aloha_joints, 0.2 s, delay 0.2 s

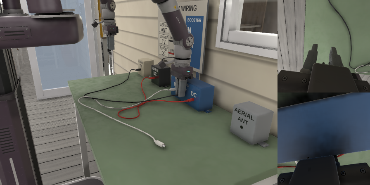R joints -8 72 25 52 0 33 9, 527 -121 807, -2 -1 -100, 0 -100 1, 12. L joints 30 25 42 93 0 20 -30, 366 368 951, 0 0 -100, -1 -100 0, 30. Torso joints 821. Base. Camera 25 -872 1145, 35 87 -35, 92 -39 -2
[0.527, 0.439, 0.732, 1.620, -0.005, 0.344, -0.530, 0.32, -0.144, 1.249, 0.429, 0.910, -0.007, 0.574, 0.149, 0.13, 0.821, 0.000, 0.000, 0.000]

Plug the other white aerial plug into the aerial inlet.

[0.529, 0.434, 0.734, 1.625, -0.004, 0.341, -0.534, 0.32, -0.146, 1.238, 0.438, 0.922, -0.010, 0.564, 0.153, 0.32, 0.820, 0.000, 0.000, 0.000]
